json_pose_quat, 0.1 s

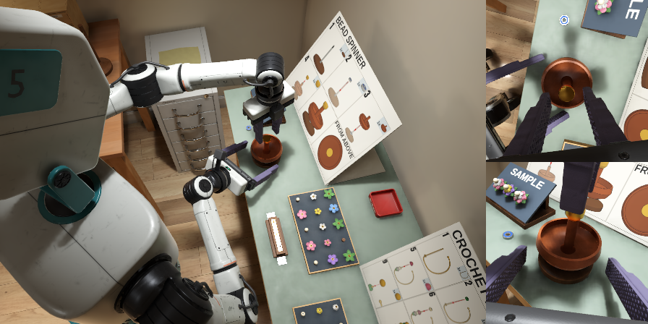R 511 -36 839, 88 -5 -48, -6 -100 0, 114. L 547 -39 927, 0 1 -100, 96 -29 0, 46. Base. Camera 73 -388 1813, 35 34 -87, 64 -76 -4
{"right": {"position": [0.511, -0.036, 0.839], "rotation": [0.016, 0.859, -0.026, 0.512], "gripper": 0.114}, "left": {"position": [0.547, -0.039, 0.927], "rotation": [0.002, -0.802, -0.598, -0.002], "gripper": 0.046}, "base": [0.000, 0.000, 0.000]}

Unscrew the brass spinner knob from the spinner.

{"right": {"position": [0.531, -0.038, 0.826], "rotation": [0.015, 0.858, -0.025, 0.513]}, "left": {"position": [0.547, -0.039, 0.913], "rotation": [0.003, -0.802, -0.598, 0.000], "gripper": 0.040}}
